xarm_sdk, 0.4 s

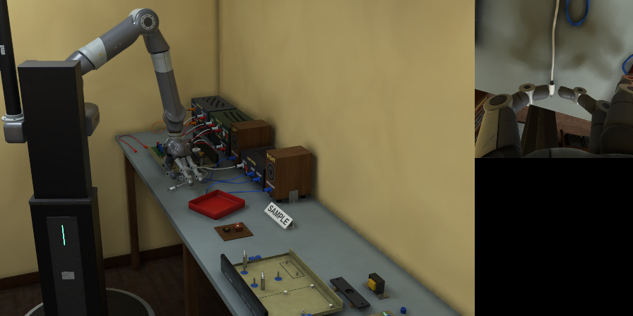R 217 -392 844, -11 -1 -99, -70 -71 9, 14, tips 0 -20 158, 30 122 159, 0 17 160, -30 125 157. Base. Camera -2178 -606 1860, 93 -2 -36, -2 -100 0
arm.set_servo_cartesian([216.6, -392.4, 843.6, 175.1, 4.3, -44.6])
arm.set_gripper_position(79)
arm.move_thumb(0.0, -20.0, 158.0)
arm.move_index(30.3, 122.2, 159.3)
arm.move_middle(0.0, 17.5, 160.1)
arm.move_ring(-30.3, 124.6, 157.0)
base.move(0.0, 0.0, 0.0)

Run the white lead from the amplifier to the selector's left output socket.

arm.set_servo_cartesian([214.0, -390.7, 818.2, 175.1, 3.7, -43.8])
arm.set_gripper_position(82)
arm.move_thumb(0.0, -20.2, 158.0)
arm.move_index(30.3, 125.0, 156.6)
arm.move_middle(0.0, 17.8, 160.5)
arm.move_ring(-30.3, 124.5, 157.2)
